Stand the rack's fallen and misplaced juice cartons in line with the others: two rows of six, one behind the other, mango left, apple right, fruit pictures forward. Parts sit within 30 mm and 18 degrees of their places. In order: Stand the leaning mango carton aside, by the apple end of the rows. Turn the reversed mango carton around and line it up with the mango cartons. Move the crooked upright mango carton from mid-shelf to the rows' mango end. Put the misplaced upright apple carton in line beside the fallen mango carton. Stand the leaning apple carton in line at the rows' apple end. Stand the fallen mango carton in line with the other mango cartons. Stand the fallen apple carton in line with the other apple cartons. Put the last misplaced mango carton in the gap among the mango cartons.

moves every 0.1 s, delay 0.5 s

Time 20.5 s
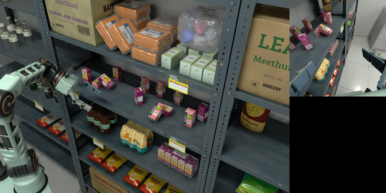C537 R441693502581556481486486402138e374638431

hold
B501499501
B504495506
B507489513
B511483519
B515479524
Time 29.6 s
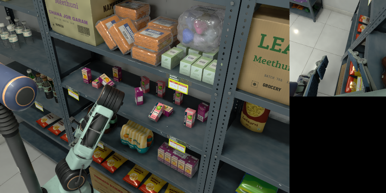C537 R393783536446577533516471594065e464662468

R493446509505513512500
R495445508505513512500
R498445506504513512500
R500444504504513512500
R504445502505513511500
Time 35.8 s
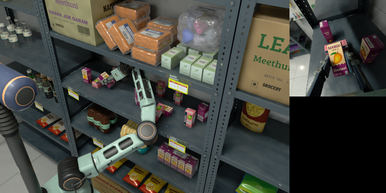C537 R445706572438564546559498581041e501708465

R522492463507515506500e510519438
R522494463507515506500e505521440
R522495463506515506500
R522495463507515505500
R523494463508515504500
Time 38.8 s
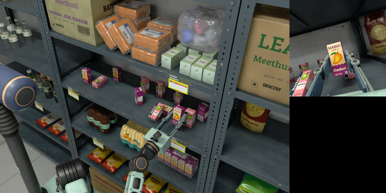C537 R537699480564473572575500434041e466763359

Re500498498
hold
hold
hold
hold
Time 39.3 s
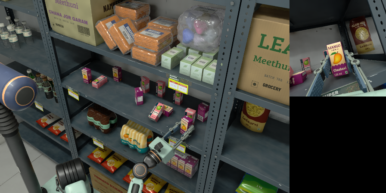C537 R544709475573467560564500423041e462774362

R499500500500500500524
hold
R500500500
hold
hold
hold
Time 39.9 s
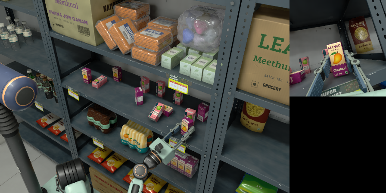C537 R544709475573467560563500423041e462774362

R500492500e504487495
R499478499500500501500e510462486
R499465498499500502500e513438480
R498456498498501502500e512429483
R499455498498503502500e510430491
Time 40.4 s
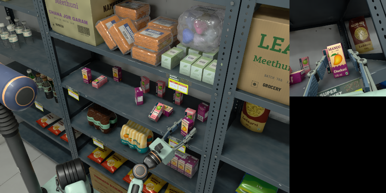C537 R544709475573467560563500423066e462774362

R500461500498505503500e509439497
R503470502498508504500
R506479504497510505500
R508488507497513506500
R510496510497516507500
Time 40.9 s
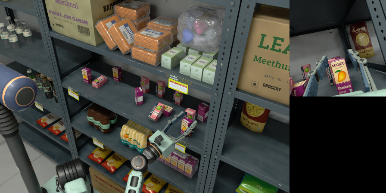C537 R544695474574469560563500422066e466751355

R511501512497517507500
R511503512497517507500
R511505512497517508500e522454545
R511506512498518508500
R511505512499518508500
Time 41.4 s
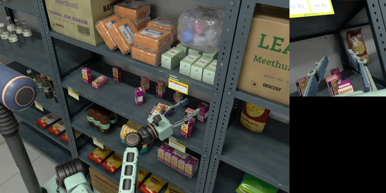C537 R546680476587480546547501411065e476714362

R512505512499518508500
R512504512500517508500
R511504513500517508500e505473553
R511503513500517507500e495466554
R510501514501517507500e490467553
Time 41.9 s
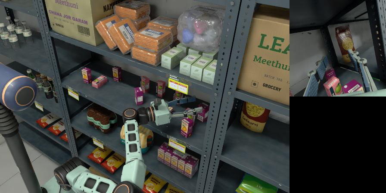C537 R552682482598493519519501402065e487695381

R511502513501517507500e489474554
R512503513502517507500e489482555
R511503513502517507500e491490553
R511502513502516507500e493496554
R511504513503516506500e494503554
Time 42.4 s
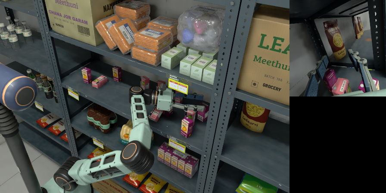C537 R558683489599507486486501401065e491679411

R511506512504516506500e494509555
R509509511504515507500e495515552
R506511509505514508500e496519548
R503514505506511508500e496517538
R502515503507507508500e496513525
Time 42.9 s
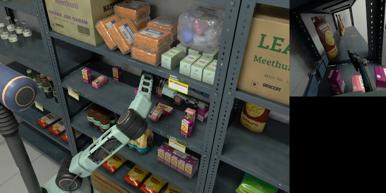C537 R565683496585521452450502413065e485671447

R501511502505504505500e498508514
R500505501502501502500e500502505
R500501500
hold
hold
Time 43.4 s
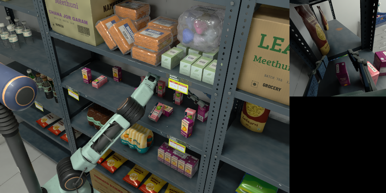C537 R568689501565539435429501429065e483680471

hold
hold
R501499501
hold
hold
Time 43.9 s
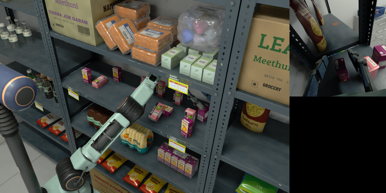C537 R568691501563543435428501431065e483681472

hold
R499507500503502503500
R498514500506502506500e499501505
R498522501507502507500e498498501
R498525501508501507500e501498496
R498525501507500507500
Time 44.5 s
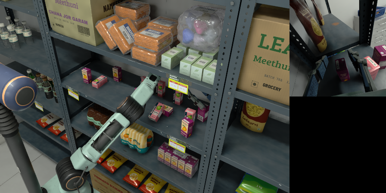C537 R568691501563543435428501431065e482681473

R499520500506500506484
R499515500505500504500
R500511500503500503500
R500505500
hold
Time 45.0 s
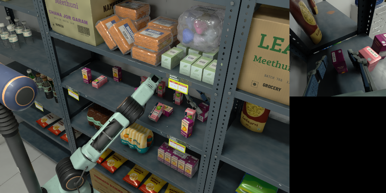C537 R567701502555557439426501433065e482681473

R500500500500500500482
hold
hold
hold
hold
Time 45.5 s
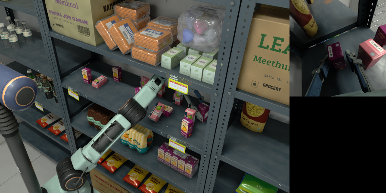C537 R567707502552563443426500433049e484681470

R499498500500499500500
R499497500500498500500
R500494499500498499500
R500493500500497499500
R499493501499496499500
R498493501499496499500
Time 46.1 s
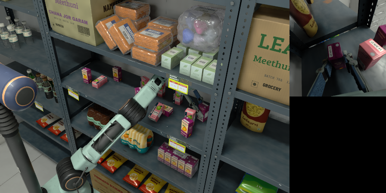C537 R567707502552563443426500433033e484681470

hold
R499499500
hold
hold
R498495502498495499500
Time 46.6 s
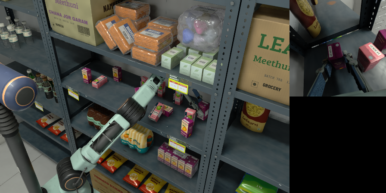C537 R567704502556562445430500428033e484678467

R496492505497490497500
R494490506497486497500
R494492507497483497500
R493494508497482497500
R491495508498482497500
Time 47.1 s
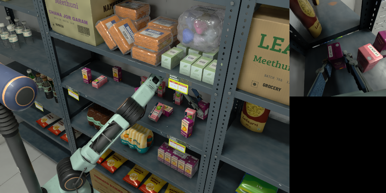C537 R566703503559561447433500426033e483676465

R490496508498482498500
R490497507498482498500
R490497507498482498500
R490497507498482498500e482484472
R489497506498482497500e480485472
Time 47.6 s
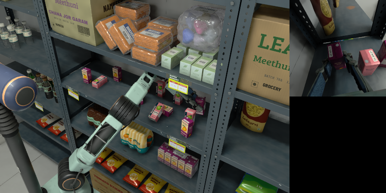C537 R563699507577553464459498409033e476664450

R488497505499482497500
R486496505499482498500
R486495504499482498500
R485495503498481497500e469488476
R484495503498482497500e473492475
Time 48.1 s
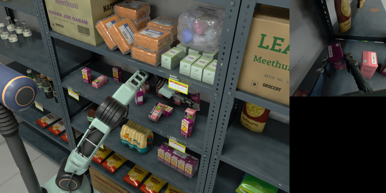C537 R558698510587548488489495401033e468656438

R483496503499482497500e483498471
R483495503499482497500e496505463
R482494502499482496500
R482493503499482496500
R480494505499482496500
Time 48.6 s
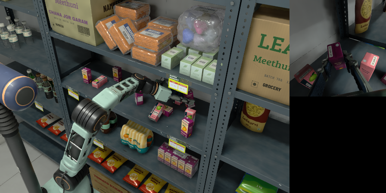C537 R550697513588544518524491403033e452648424

R479494507499482496500
R478494509499482496500
R478494510499482496500
R477494512499482496500
R476494514499482495500
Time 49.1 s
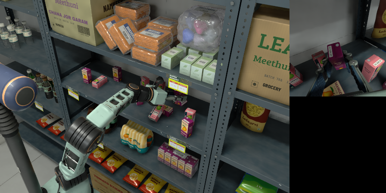C537 R539695515580539546555485418033e450651405

R475493517500482495500e509511488
R474493519500482496500e513512491
R474493520500482496500e520516493
R473493521501481495500
R472492522501482495500
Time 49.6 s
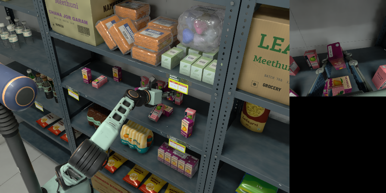C537 R527692521562535570578478442033e455660389

R470492523502482496500
R470492524503482497500
R470493524503481497500
R470496523502482498500
R469498520501482500500
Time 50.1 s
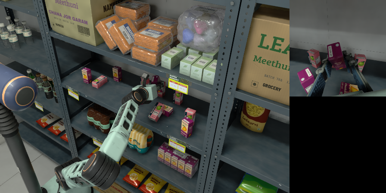C537 R512688532537530588591471471033e465669384

R469501515499482501500
R471504510497482502500
R473507507494483502500
R477511505492484502500
R481512503491484502500
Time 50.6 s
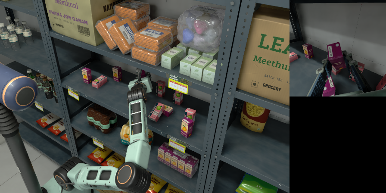C537 R495685545507525596594467502033e488688391

R484514502490484502500
R487515503489485502500
R488515503489485502500
R490515501489485501500
R492516500489486501500
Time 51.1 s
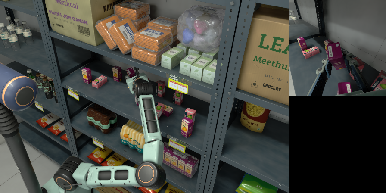C537 R480689550472536589589474539033e505707410

R493517498488486500500
R494518496488487499500
R496519494490490498500
R498518494492493498500
R499514495494495498500
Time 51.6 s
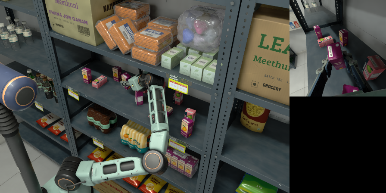C537 R474696550449550570575486564033e508709425

R499511497496496498500
R500506498
hold
hold
hold
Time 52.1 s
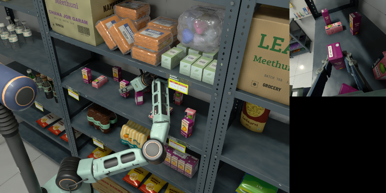C537 R472707548439563547560499580033e507708439

hold
hold
R499500500
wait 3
R500500500500500500524
hold
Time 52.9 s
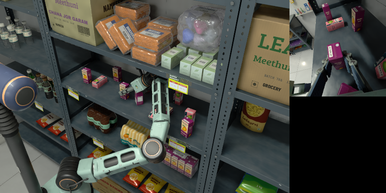C537 R472708547439565545559500581033e507708440

hold
hold
hold
hold
hold
hold
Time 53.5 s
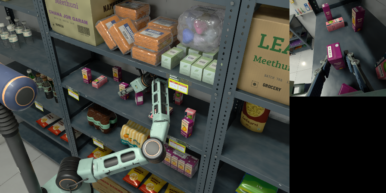C537 R471709547439565545559500581055e507708440

Re501505502
Re503515509
Re503519513
R500501500e502519513
Re501512509
R500500500
hold
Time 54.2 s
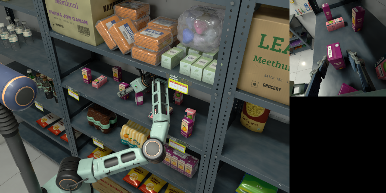C537 R471709547439565545559500580058e508709440

hold
R505487496503500503503
R511473492506500507505
R519468486509501509500
R525468482510503510500
R531472477510507510500
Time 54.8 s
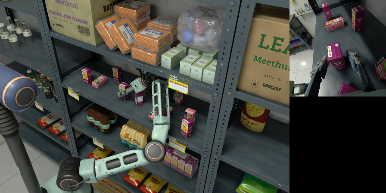C537 R471709547439565545559500581058e509716445

R534477474510509509500
R532488473508510507500
R527501475505510505500
R521511477502511503500
R515516480500512501500e495511456
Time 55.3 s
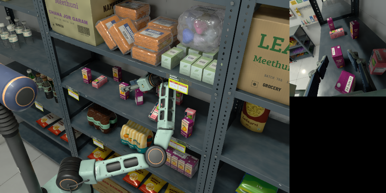C537 R481694541432549556562497578063e510720436

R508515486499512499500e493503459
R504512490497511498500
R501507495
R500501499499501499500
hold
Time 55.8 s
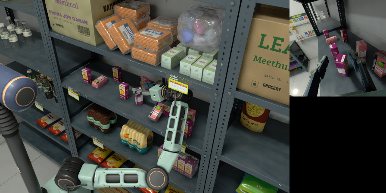C537 R495692528440536572576496565063e510729420

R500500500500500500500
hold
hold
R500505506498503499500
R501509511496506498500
